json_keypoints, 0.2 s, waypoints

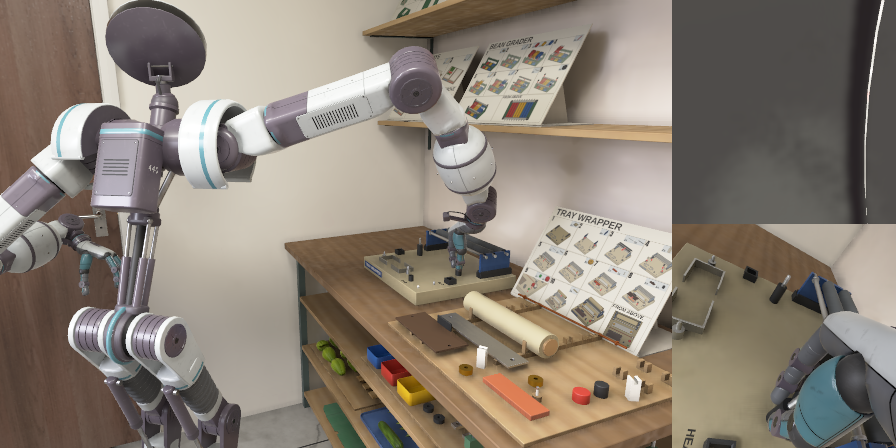R 441 -769 907, 3 2 -100, 95 31 3, 8, tips 22 43 153, 30 70 155, 6 73 154. L 154 340 844, -36 -28 -89, -25 95 -19, 93, tips 21 -1 153, 30 -115 154, 6 -115 154. Base. Camera -1045 -809 1397, 93 27 -24, 28 -96 -2
{"right": {"points": [438.0, -771.8, 1027.4, 427.8, -773.3, 907.0, 454.6, -764.6, 907.9], "thumb": [21.8, 42.6, 153.1], "index": [30.1, 69.9, 154.5], "middle": [5.6, 72.6, 153.8]}, "left": {"points": [198.0, 373.9, 951.0, 140.0, 394.0, 833.5, 168.5, 286.9, 855.4], "thumb": [21.5, -1.3, 153.1], "index": [29.8, -114.8, 154.5], "middle": [6.0, -114.5, 154.4]}, "base": [0.0, 0.0, 0.000]}

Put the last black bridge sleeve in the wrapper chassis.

{"right": {"points": [438.0, -771.8, 1023.4, 431.7, -772.1, 903.1, 450.7, -765.9, 903.8], "thumb": [23.2, 54.5, 149.4], "index": [29.5, 62.5, 152.5], "middle": [6.3, 69.3, 153.0]}, "left": {"points": [198.0, 373.8, 951.1, 139.9, 393.9, 833.5, 168.4, 286.8, 855.4], "thumb": [21.7, -1.6, 152.7], "index": [29.8, -114.6, 154.1], "middle": [5.9, -114.8, 154.4]}, "base": [0.1, 0.1, 0.000]}
